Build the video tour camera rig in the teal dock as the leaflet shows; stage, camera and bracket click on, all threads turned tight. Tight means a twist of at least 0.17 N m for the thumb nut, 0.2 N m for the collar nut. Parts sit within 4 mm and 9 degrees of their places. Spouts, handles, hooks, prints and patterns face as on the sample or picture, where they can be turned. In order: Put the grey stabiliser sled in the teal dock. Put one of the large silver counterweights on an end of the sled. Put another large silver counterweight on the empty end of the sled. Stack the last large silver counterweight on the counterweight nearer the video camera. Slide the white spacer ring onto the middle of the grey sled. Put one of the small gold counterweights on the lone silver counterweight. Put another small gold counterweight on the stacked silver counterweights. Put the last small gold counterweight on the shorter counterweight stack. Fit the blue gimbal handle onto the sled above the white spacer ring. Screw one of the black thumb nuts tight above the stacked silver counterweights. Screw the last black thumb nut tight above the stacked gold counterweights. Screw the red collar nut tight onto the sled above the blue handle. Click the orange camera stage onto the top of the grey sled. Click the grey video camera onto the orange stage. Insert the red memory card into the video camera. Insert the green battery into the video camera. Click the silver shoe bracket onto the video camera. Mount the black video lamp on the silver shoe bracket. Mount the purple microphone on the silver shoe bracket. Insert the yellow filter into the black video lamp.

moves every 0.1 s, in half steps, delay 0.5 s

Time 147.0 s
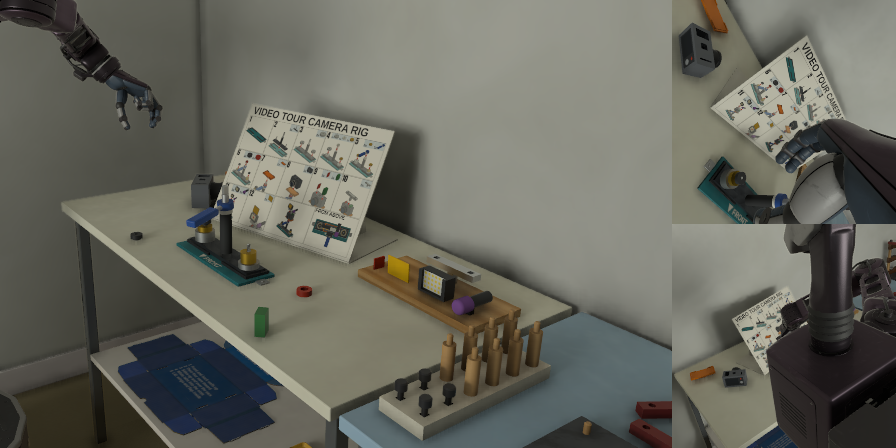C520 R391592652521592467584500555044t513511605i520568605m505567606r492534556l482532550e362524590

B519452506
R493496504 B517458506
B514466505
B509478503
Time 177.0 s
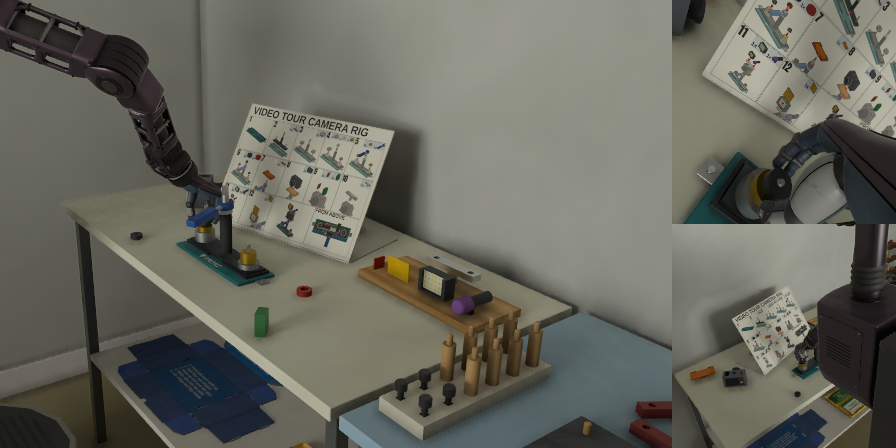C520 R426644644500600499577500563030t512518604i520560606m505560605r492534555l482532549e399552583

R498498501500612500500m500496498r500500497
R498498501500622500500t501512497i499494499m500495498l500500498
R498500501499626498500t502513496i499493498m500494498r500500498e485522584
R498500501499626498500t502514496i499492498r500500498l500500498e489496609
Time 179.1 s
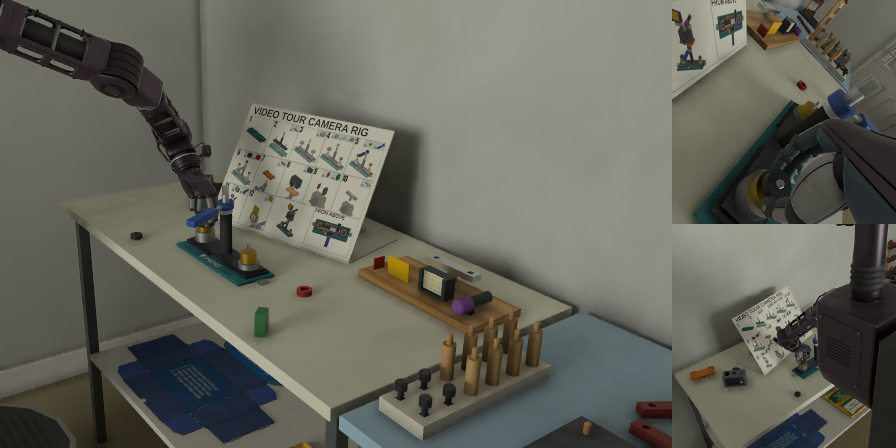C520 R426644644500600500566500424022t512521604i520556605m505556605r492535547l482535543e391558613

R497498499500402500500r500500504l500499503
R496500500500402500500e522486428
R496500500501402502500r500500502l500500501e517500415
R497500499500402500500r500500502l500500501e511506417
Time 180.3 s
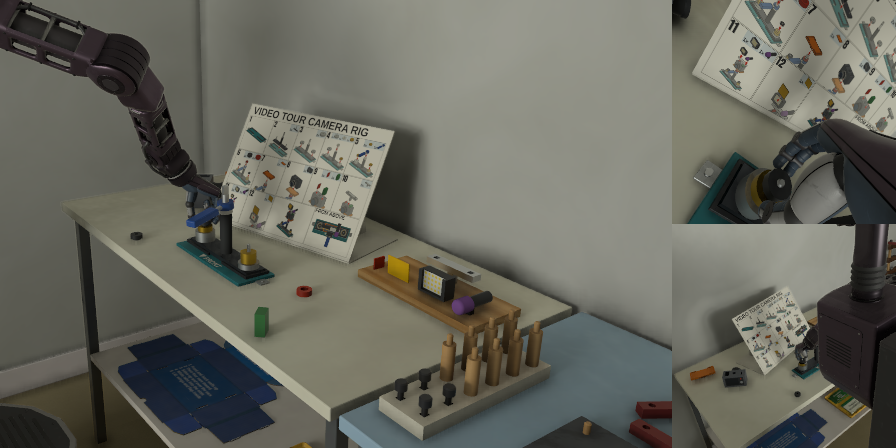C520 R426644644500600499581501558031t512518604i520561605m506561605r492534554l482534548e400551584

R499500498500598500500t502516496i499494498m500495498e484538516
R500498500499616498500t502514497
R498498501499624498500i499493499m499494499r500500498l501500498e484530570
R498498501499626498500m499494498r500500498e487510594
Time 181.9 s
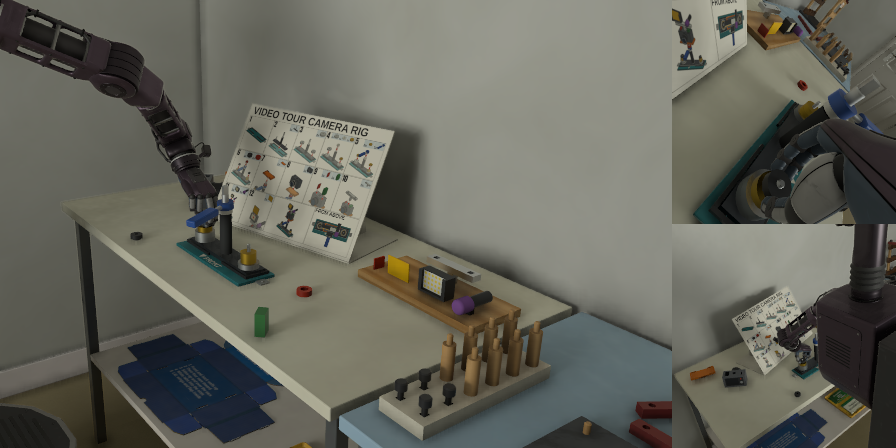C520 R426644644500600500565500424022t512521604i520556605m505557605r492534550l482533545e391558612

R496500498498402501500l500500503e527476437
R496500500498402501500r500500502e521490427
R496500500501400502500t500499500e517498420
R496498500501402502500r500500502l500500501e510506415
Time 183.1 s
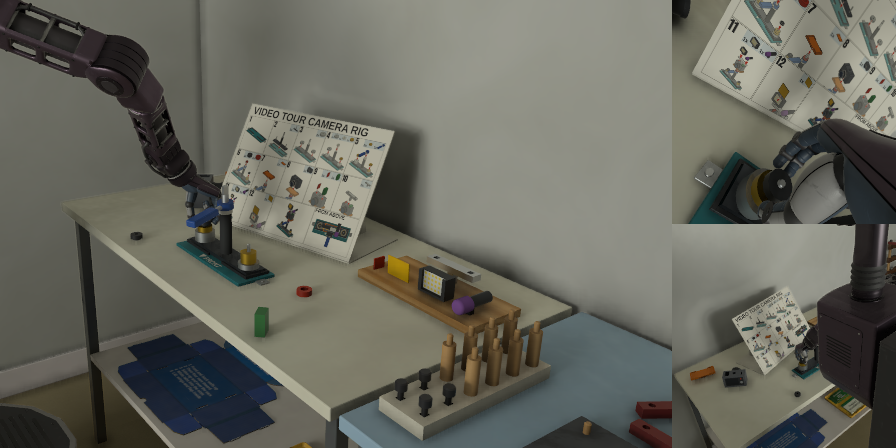C520 R426644644500600499581501558032t513517604i520561605m505561605r492534555l482533549e399552583

R498500501500578500500t501510497i499497499m500497499r500500497l501500498
R498498501500584500500i499496499
R498498501502574499500t502509498i499495499r500500498l501500498
R498498501499556498500t502511498m500496499r500500498l500500498
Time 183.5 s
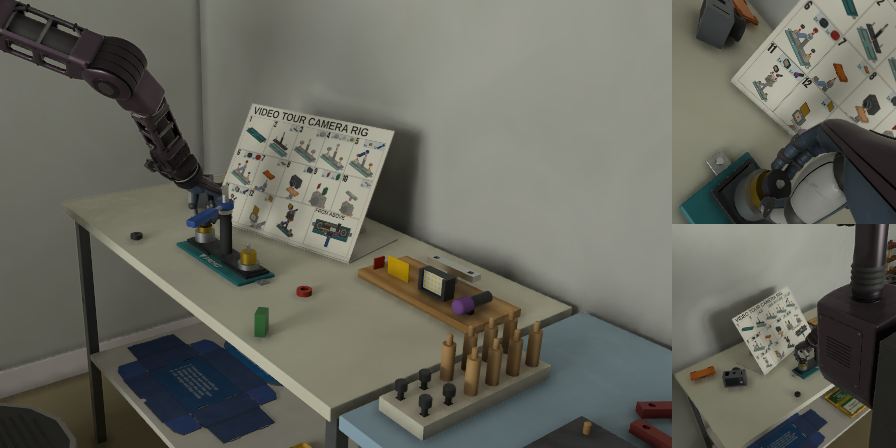C520 R426644644500600500564500577024t513520605i520556605m505557605r492533555l482533549e399552581

R498498501499534498500t501509498m500497499r500500498
R498498501499516498500t501508498i500496499r500500498l500500498
Rr500500498
Rr499500498l500501498
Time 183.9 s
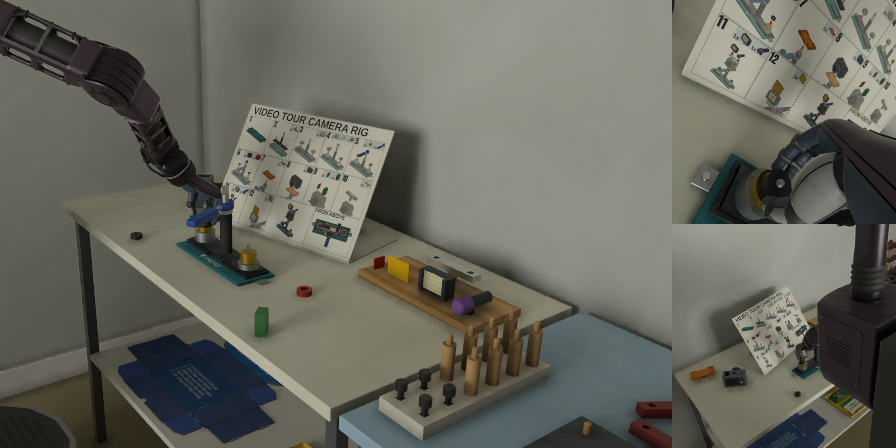C520 R426644644500600500592501540022t512522604i520556605m505557605r492534553l483533548e397557582

hold
R498498501500504500500t502510498i499495499r500501498
R498498501500524500500t502511497m500496498l500501499
R498498501500546500500t502513496i499493498m500494498r500501499e493506532
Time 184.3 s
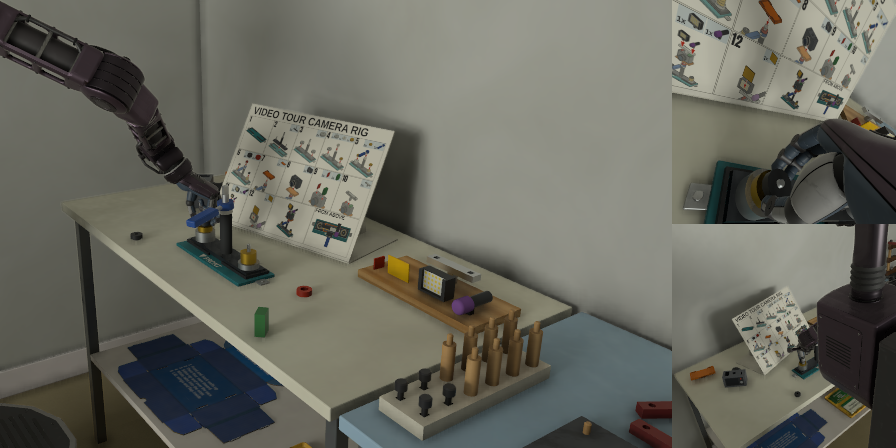C520 R426644644500600500599500513022t512522604i520556605m505556605r492534551l482533546e396560586

R498500501500558500500r500501499l500501499e494502548
R498498501500556500500t502513497e496494551
R498498501500536500500t503515496i499492498m500494498r500501499
Rt503517495m500493498
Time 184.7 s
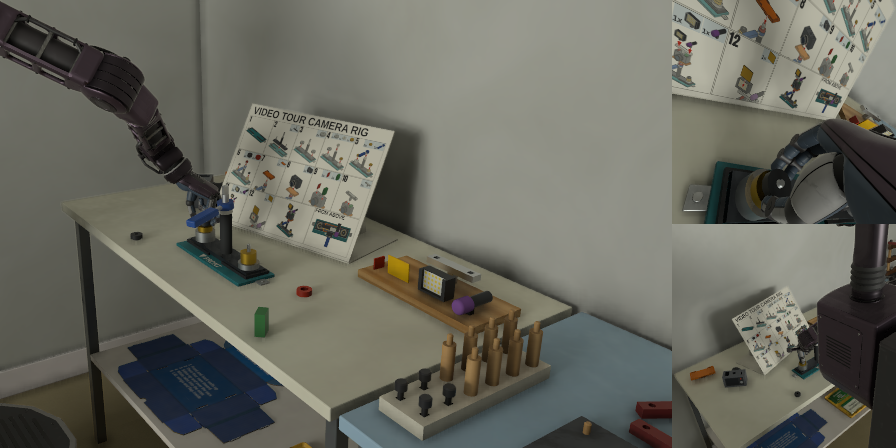C520 R426644644500600500599500510022t512522604i520556605m505556605r492534548l482534544e396560586

R497498499t503515496m500494498r499501500
Rt503513497i498494499
Ri498493498m500495498
R498498501500516500500e499496517
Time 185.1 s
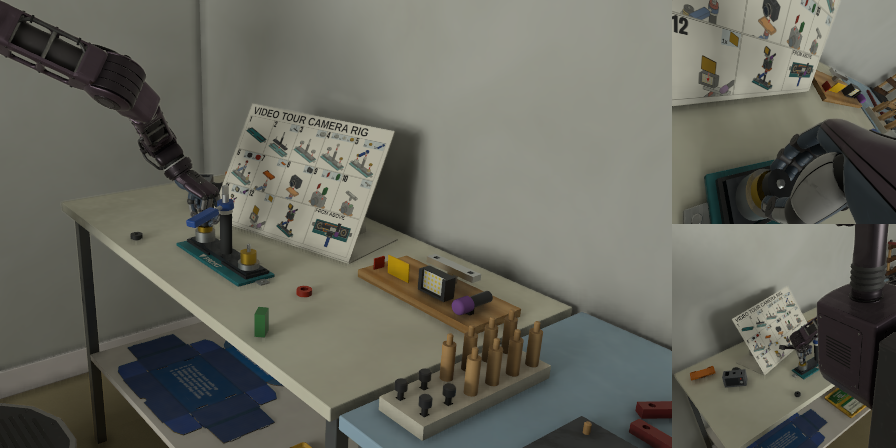C520 R426644644500600500597500474021t512522604i520555605m505556604r492535547l482535543e395560594

R498498501500538500500e495492538
R498498501499554498500e489492556
R498498501499560498500e485494560
R498498501500546500500t502515496
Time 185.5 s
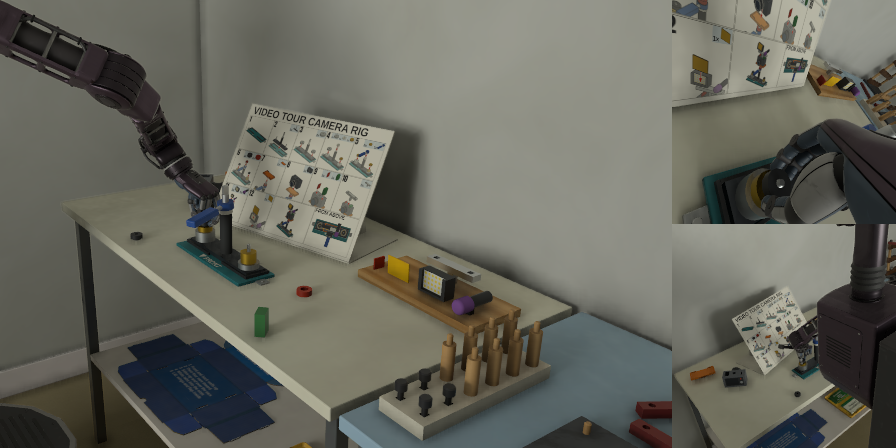C520 R426644644500600500596500472021t513522604i520555605m505556605r491536547l482535543e395560596

R498498501500524500500
R497498499t503517495i499492498m500493498
Rt503514496i499493498m500495498
hold
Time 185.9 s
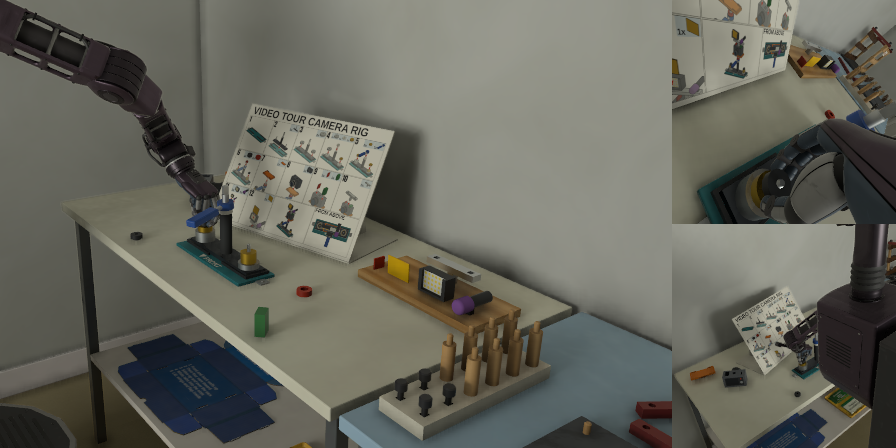C520 R426644644500600500585500448021t513522604i520555605m505556604r491536547l482535543e394559602

Rt502510498i499495499m500496499
R498498501500502500500t500503500i500499500m500499500e501494509
Rt500499500i500501500m500501500e502490511
R498498501500496500500t500497500i500503500m500503500
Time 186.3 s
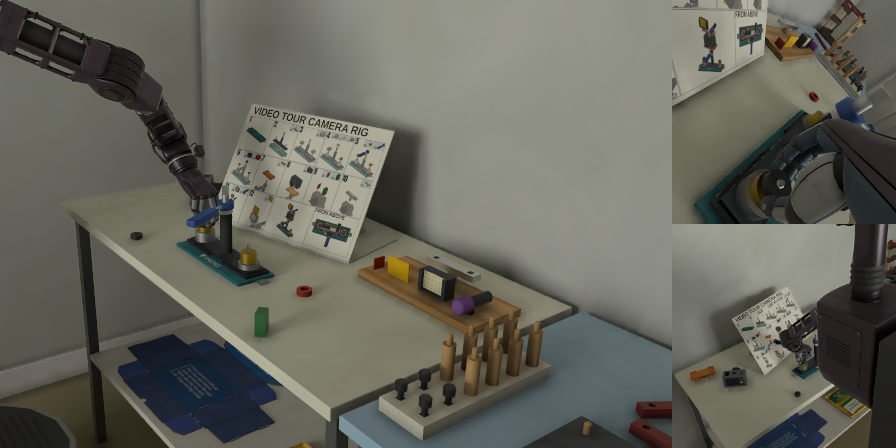C520 R426644644500600500576500435021t512522604i520555605m505556605r491536547l482535543e392559608

R498498501500482500500t500496500i500505500m500505500
R500500500500452500500
R497500499500424500500i500503500m500502500r500499501l500499501
R497498499500400500500r500499504
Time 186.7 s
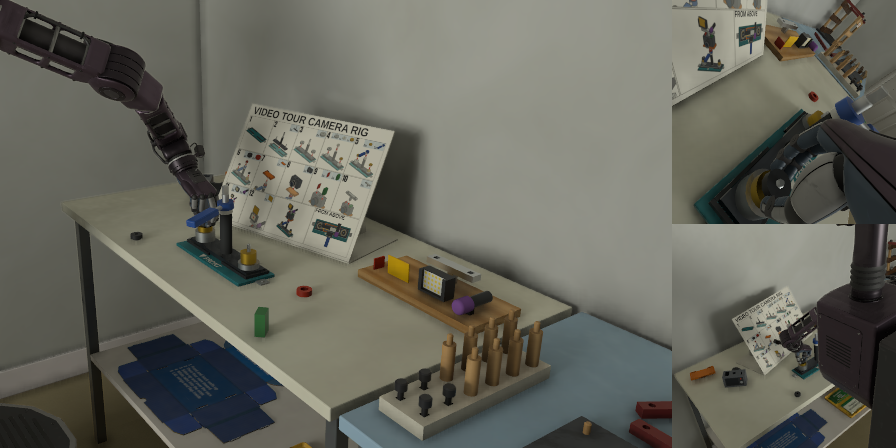C520 R426644644500600500575500434022t512521605i521556606m506556605r491536547l482535543e392559608

R497498499500390500500r500499503l500498504
R496500500500384500500r500499506l500499503e521478427
R496500500500386500500i499500500l501498503e512498416
R497498499500392500500r500499504l501499502e504512414
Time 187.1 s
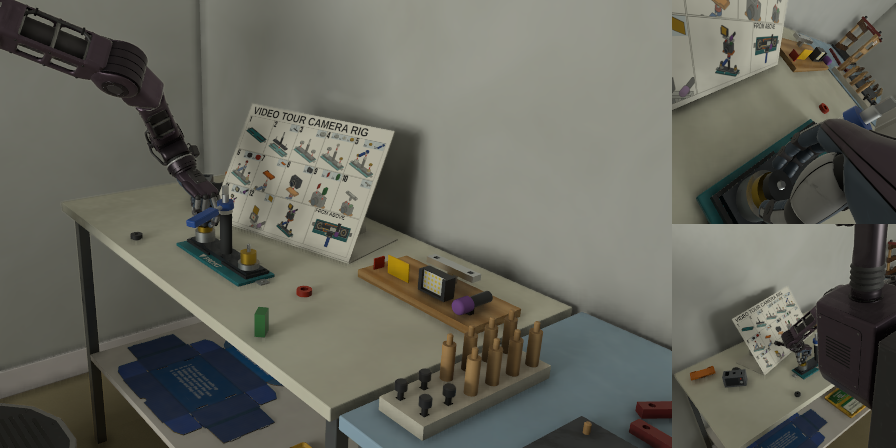C520 R427644644500600500587500451031t512518605i521560606m506561605r491536547l482535543e394556606

R499498498500406500500t501506500i500494500m500496500l501500504e499512428
R499498498500428500500e498510457
R500498500502452499500i500494500m500496501
R499498503503482501500t500501500i500498500
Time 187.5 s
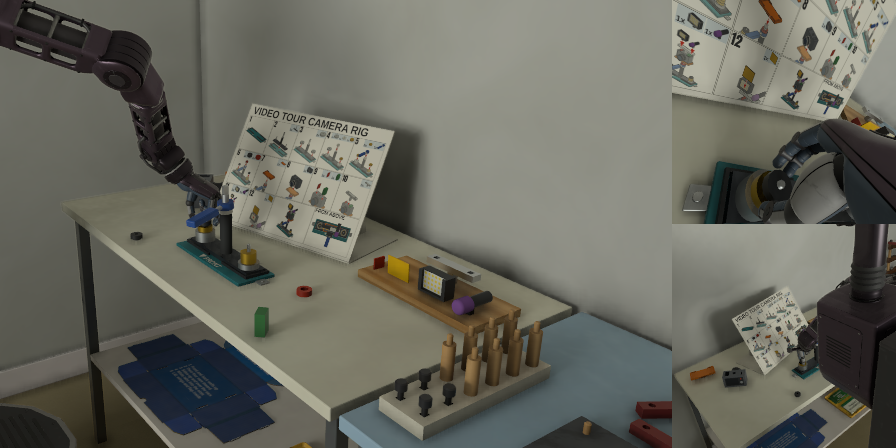C520 R426644644500600499597500523032t512517605i521561605m506561605r491534552l481533546e399551595

R498498501503506501500t500507498i499496499m500498499l500500499e496512489
R498498501500526500500t500514496i499494498m500496498r500500498l500500498e491524485
R497500499500540500500t501519494i499492497m499494497
R498498501500548500500r500500497l501500498
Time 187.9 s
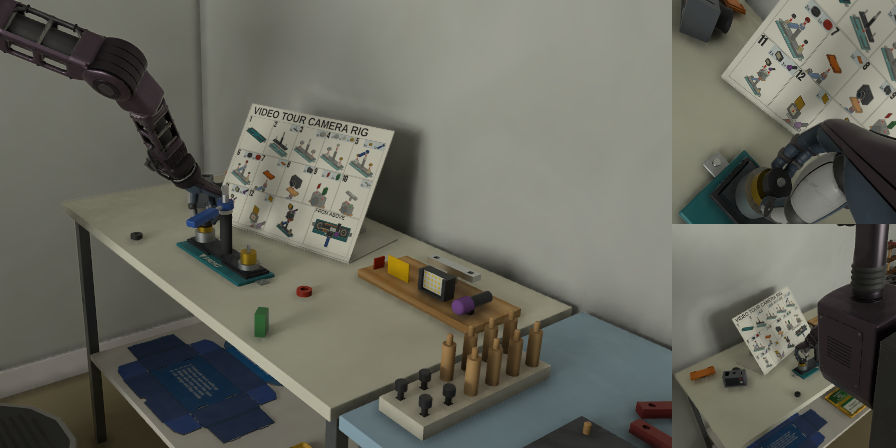C520 R426644644500600499568500573024t513521605i520557606m506558605r491533555l482533550e399552581

R500498500500548500500t502518494i498491497m500492497l501500498
R500498500499544498500m500492497r500500498
R500498500499536498500t503518494i498490497r500500498l500500498e499504517
R500498500499522498500t503519494r500500498l500500498
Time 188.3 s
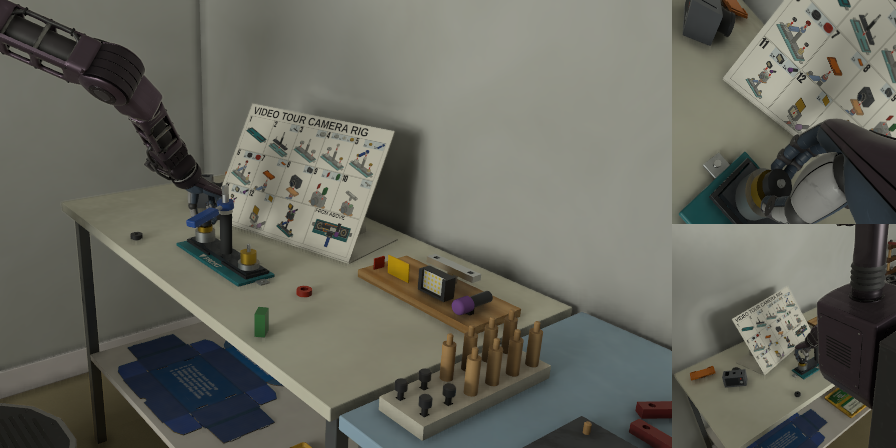C520 R426644644500600500572500569021t512523604i520556605m506557605r491533554l482533549e398554579

Rr500500498
R500498500500502500500r500501498l500501498
Rt502520494r500501498
hold
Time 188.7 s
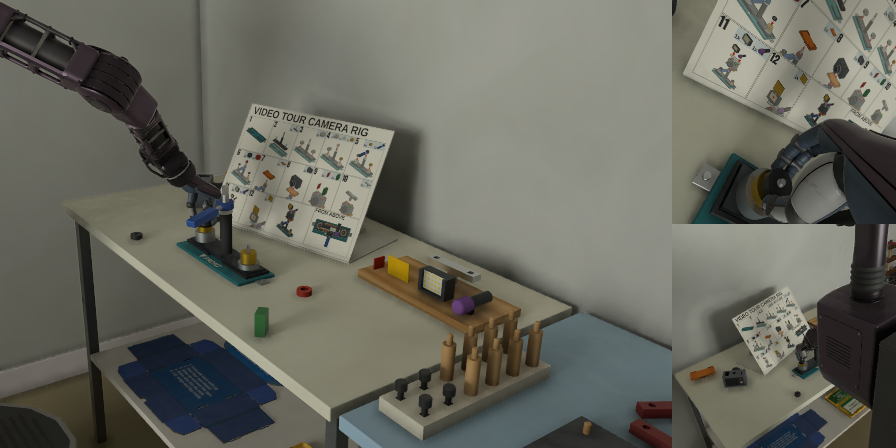C520 R426644644500600500590500544020t512523604i520556605m505556605r492533552l482533547e397559580

R498498501500514500500
R498498501500536500500t501520493r500501499l500501499
R498498501500554500500
R500498500499560498500
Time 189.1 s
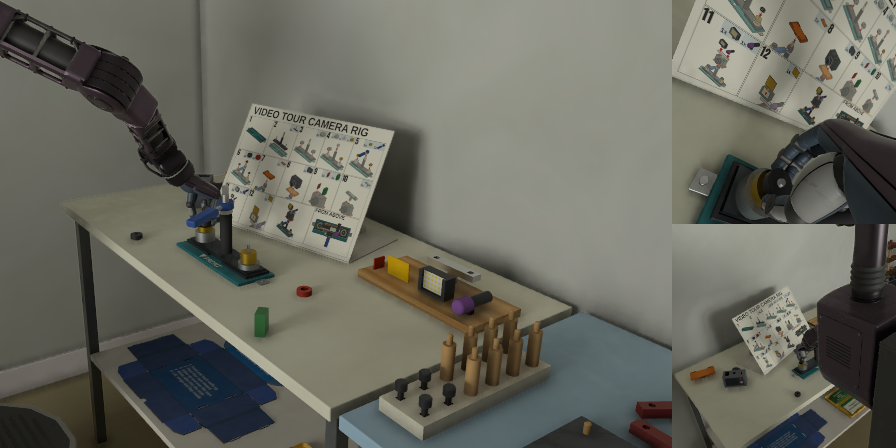C520 R426644644500600500593500538020t513523604i520556605m505556605r492534549l482534545e397559582

R500498500499546498500
R500498500500524500500
hold
Ri499491498r500501499
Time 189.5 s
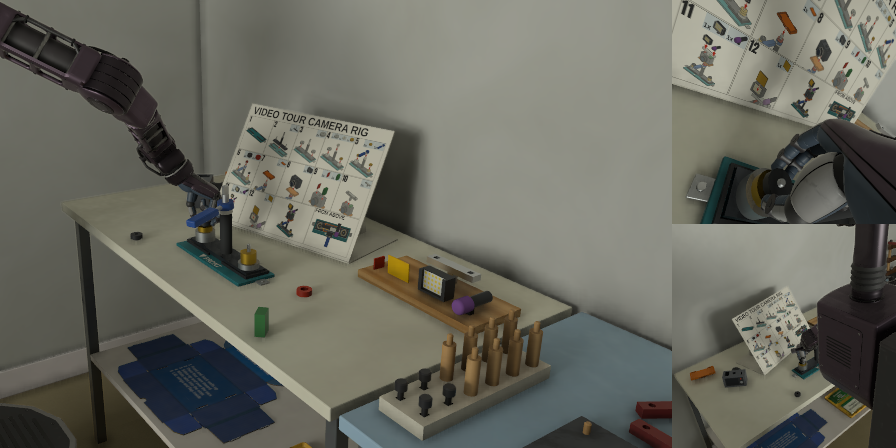C520 R426644644500600500597500523020t512523604i520556605m505556605r492535548l482535544e396560583

hold
R499498498499504498500
R499498498499524498500e498498520
R500498500500546500500e497494542
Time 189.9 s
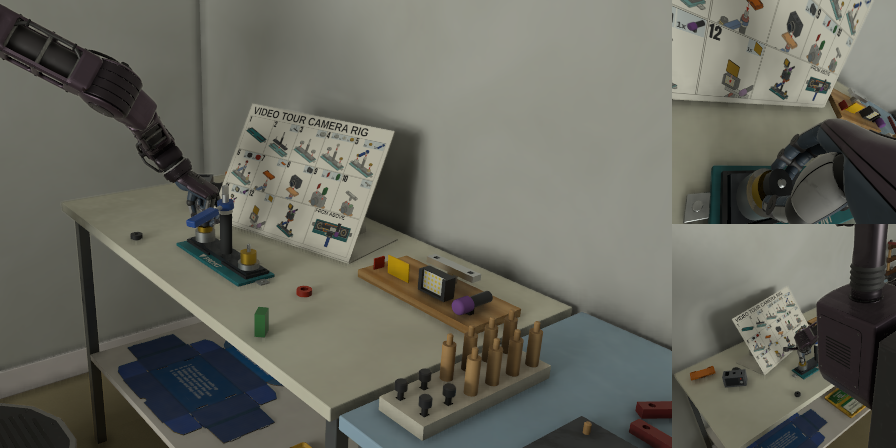C520 R426644644500600500600500497020t511523604i520555605m505556605r492535548l482535543e395563588

R500498500500558500500t503519494e496490556
R498498501500556500500e495490554
R497498499499536498500
Rt503518495
Rt504517495
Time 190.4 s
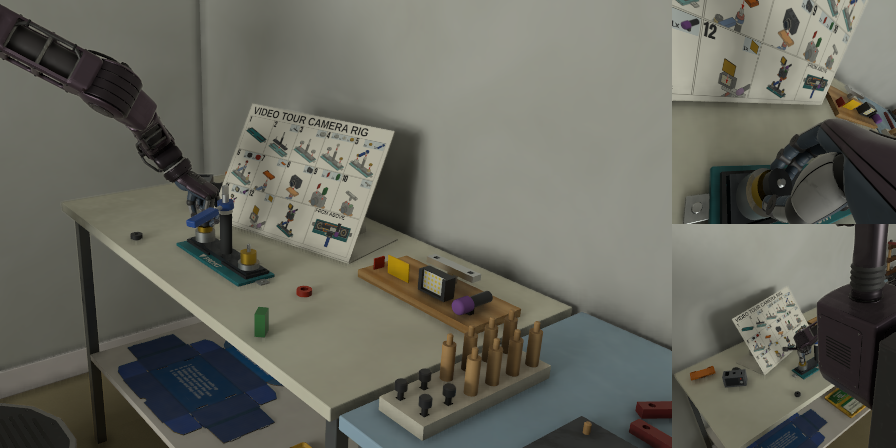C520 R426644644500600500600500491020t512523604i521555605m505556605r492536547l482535543e394563590

R499498498500500500500i498492498m500493498
Rt503516495m500494498
Rt501508498i499496499m500497499
Rt499500500i501500500m500501500e503492505
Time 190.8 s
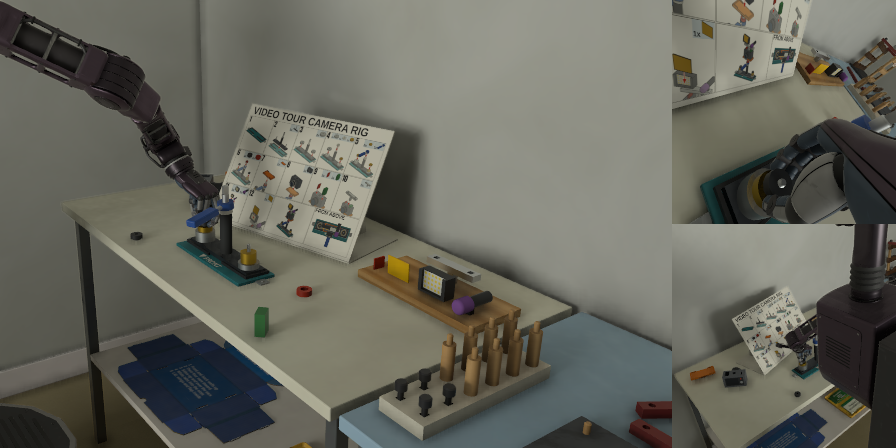C520 R426644644500600500591500458020t511523604i521555605m505556605r492536547l482535543e394561599

R498496501t500498500i500502500m500503500
R498496501t500496500i500505500m500505500
Rt500489499i500513499m500511500r500500501l500500501
Rt501489500i500511500m500509501r500499503l501498503
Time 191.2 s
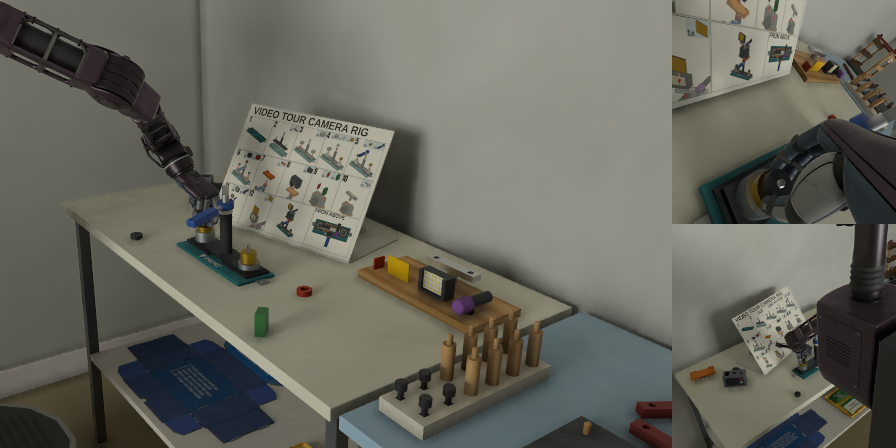C520 R426644644500600500590500457021t512523604i520555606m505556605r492536547l482535543e394561599

Rt501493500m500506500r500497504l501498504
Rt501498500i499502500r500499505l500499502
Rt500501500l500500501
Rt500501500r500500503l500500501
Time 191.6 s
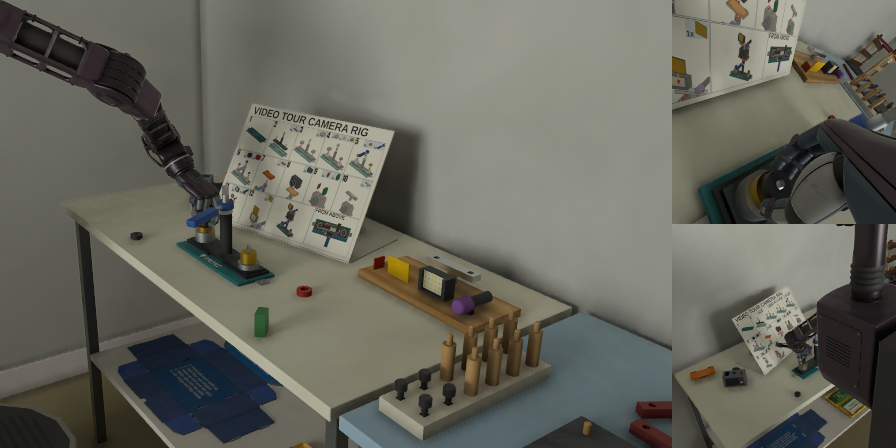C520 R426644644500600500590500457026t512519605i521557606m505559605r492536547l482535543e394560600

hold
Rr500500502l500500501
R497492499r500500502l500500501e505486501
R497482499l500500501e510478505
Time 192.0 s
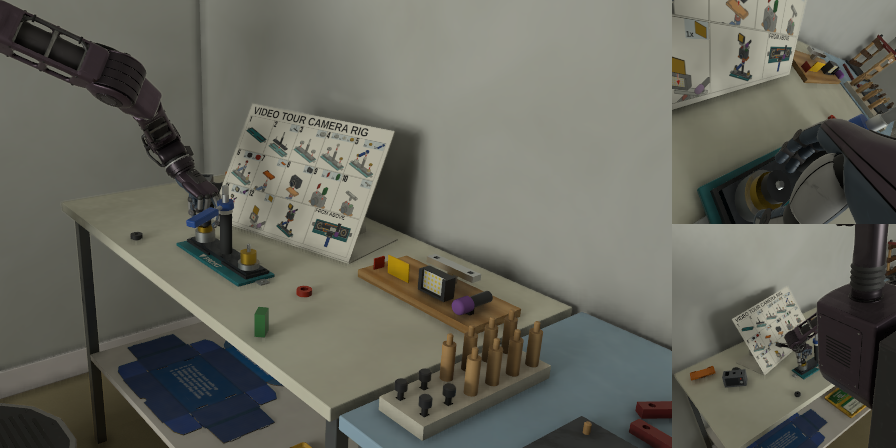C520 R426644644500600500590500457045t512510604i520568605m505567605r492534551l482533546e394560600

R498472501l500500501e513472502
R498470501l500500502e512472500
R497476499
hold
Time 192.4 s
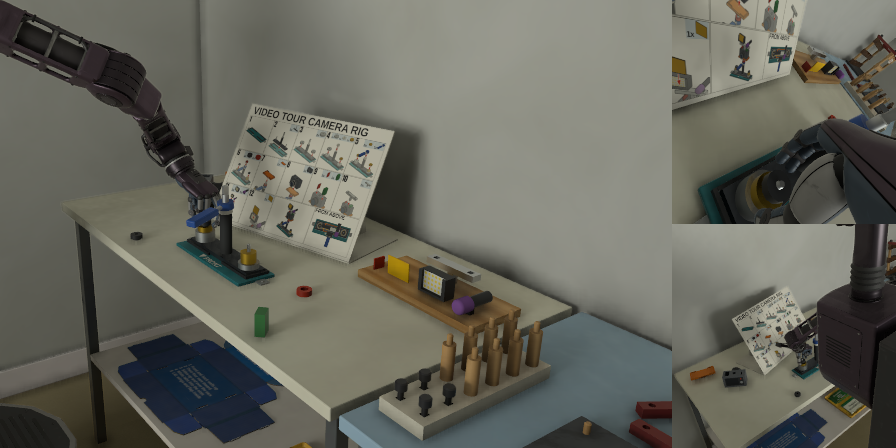C520 R426644644500600500590500457044t512511604i520568605m505567605r492534554l482533547e394560600

hold
hold
hold
Rt500497501i499504501m500495498
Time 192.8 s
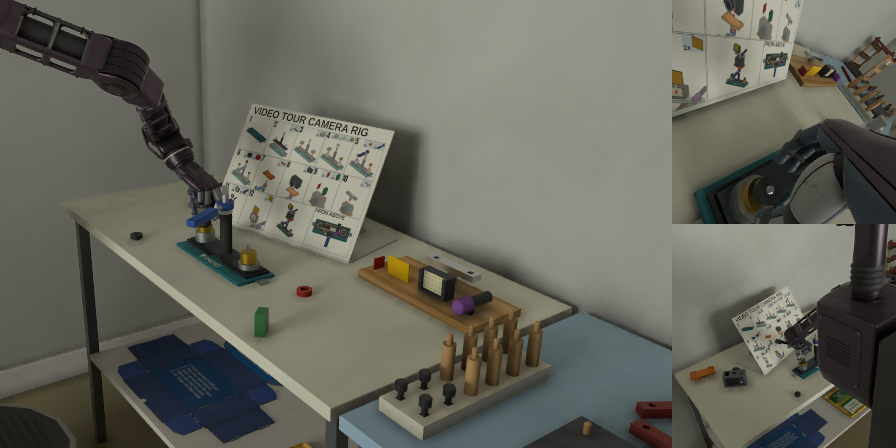C520 R426639644500600500590500457044t512511604i520568605m505567605r492534555l482533549e396555600

Rt500491501i497511501m499482490
Rt500484500i495517500m499472474
Rt500482498i494516498m500477466
Rm501487472
hold
Ri499502499m500498494
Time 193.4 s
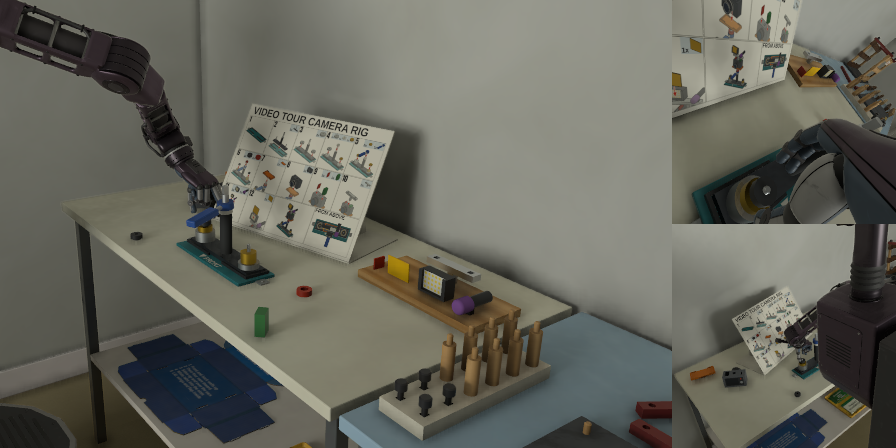C520 R426638644500600500590500457046t512509605i519570606m505565604r492534556l482533550e397554600

Rm500499495
R498492501500502500500i500501500m500500496
R496472500500506500500i500501500e508476502
R490452499500514500500t500502501i500499500e514454508
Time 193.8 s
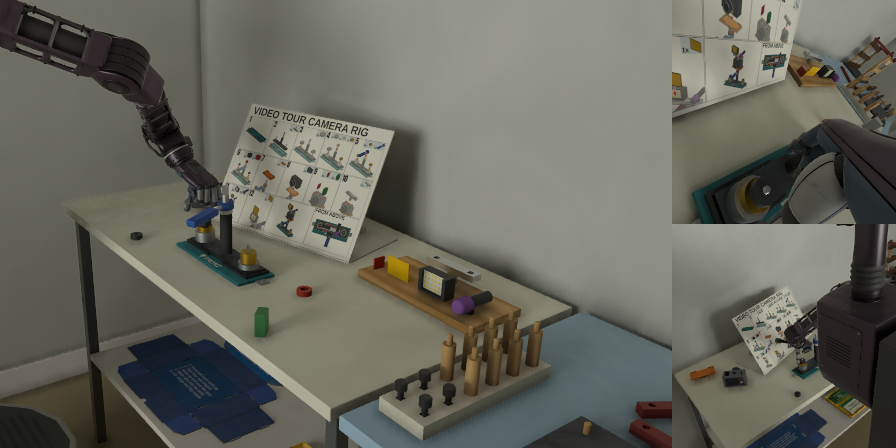C520 R426638644500600500590500457059t512491604i513588604m505538569r492534556l482533550e397554600

R482444497500526500500e514446515
R476448498500534500500t500504501e508446525
R473458498500540500500t500509502i500496501m500500499r500500499e502450534
R473466498498542501500t500504501i500500499m500499500r499500500e497456542
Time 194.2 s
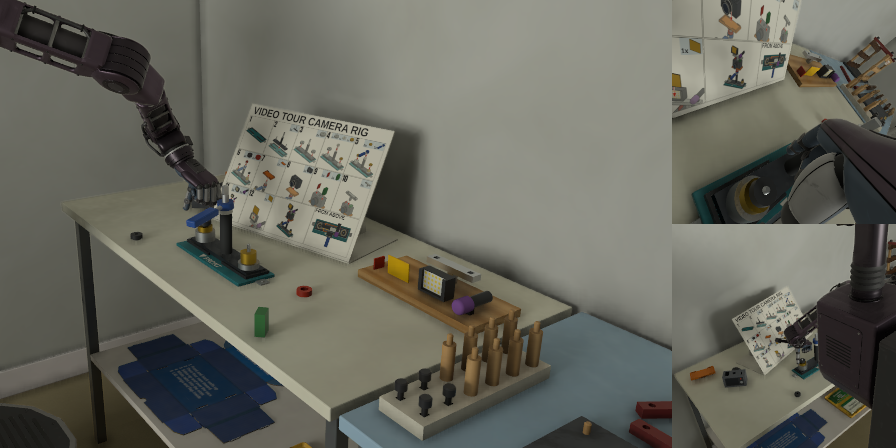C520 R426637644500600500590500456060t512490603i513588604m505537563r492534556l482533550e397554600

R473472498498542501500i500498501m500500499e494458544
R473476498498542501500t500506501i500494501m500500498r500500498l501500498e491464540
R474480495500542500500t500499500i500503499m500501500r501500500l501500500e492472533
R472482496500542500500t500504501i500498500m500500499r500500499l501500499e491476531
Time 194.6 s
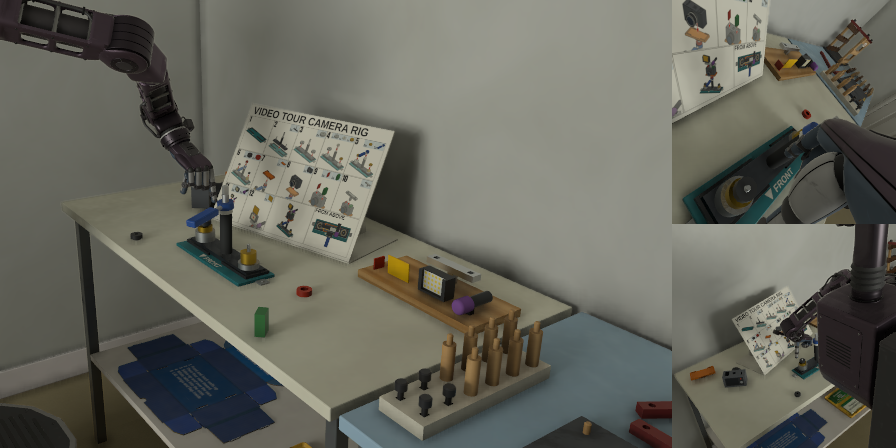C520 R423628643500600500581500441055t512492604i513583606m505537562r492534555l482533550e399544603

R472484496500540500500t500499498i500503498m500500502r500500501l500500501e490476527
R473484498498540501500t500501500i499500500m500500501e491484524
R473486498500542500500t500507501i500494501m500500499r500501499l500500499e492484519
R472486496500542500500t500501499i500498499m500500501r500500501l500500501e493482516
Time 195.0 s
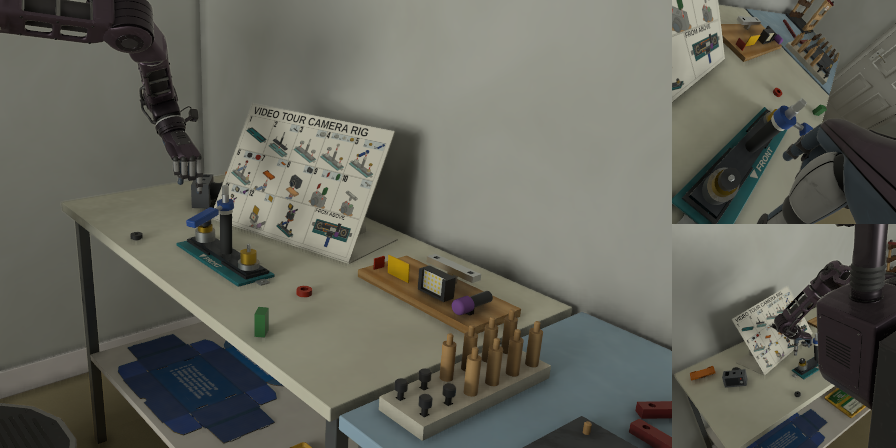C520 R418623643500600500560500420045t512499606i513577607m505537561r491534554l482533549e398536610

R472484496500542500500t500500499i500500499m500500501e495486515
R472484496498540501500i500503498m500500501r500500501l500500501e496488512
R473486498498542501500t500501499i500498499e495486508
R473488498500540500500t500503500i500496500e499490503
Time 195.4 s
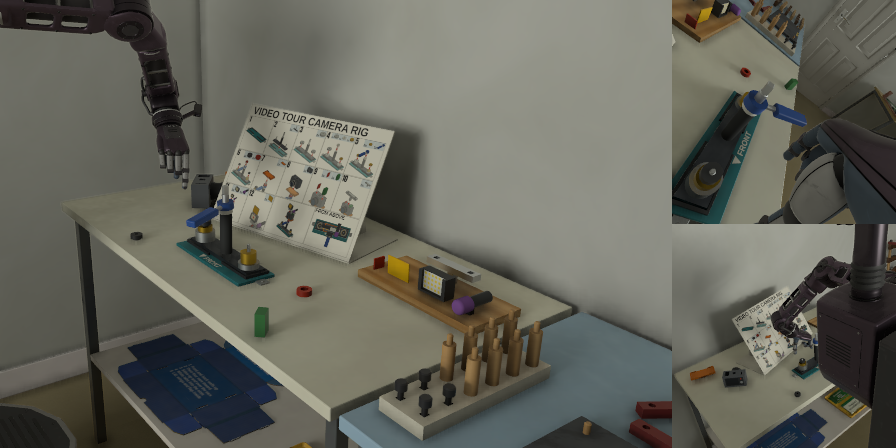C520 R413620642500600500536500407046t512499605i512579606m505537562r492534555l482533550e397531615

R472488496500542500500t500504500i500496500e502492499
R472488496500540500500t500504500i500496500
R472490496500542500500
R472492496500542500500t500503500i500496500
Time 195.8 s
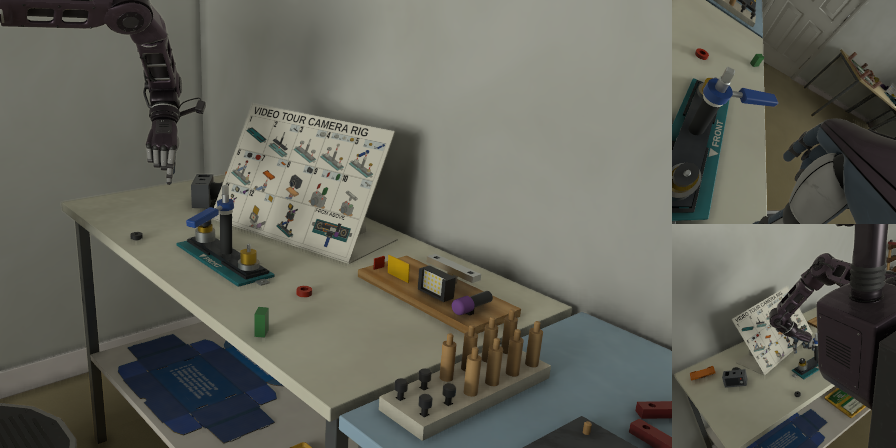C520 R408617641500600500508500400044t512501605i513577605m505537563r492534556l482533550e395528618

R472494496500542500500t500503500
R472498496500540500500t500503500i500496500
R472502496500540500500t500503500
R475510497500540500500t500504500i500497500
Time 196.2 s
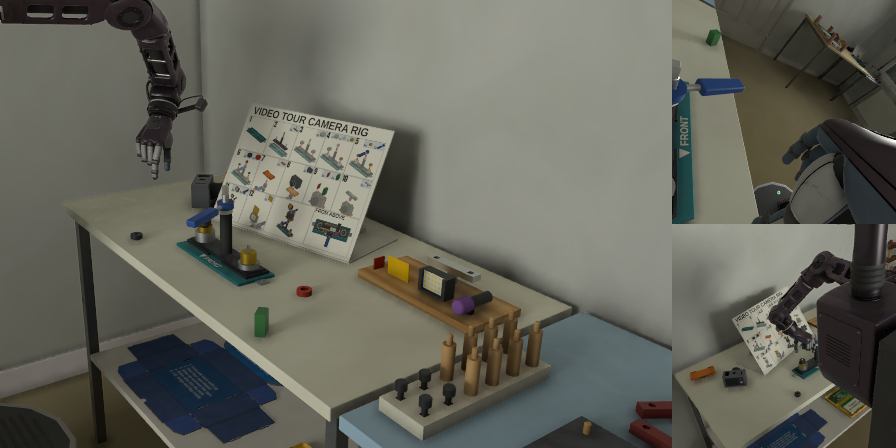C520 R403615641500600500480500402037t513505605i513572605m505537562r492534555l482533550e395526618

R477524497500534500500t500504500e502516496
R483532499500524500500t500504500i500495500
R490522499500512500500t501511499i501488499m500500497r500500498l500500498
R496508500t500503500i500496500m500500499r500500499l501500500
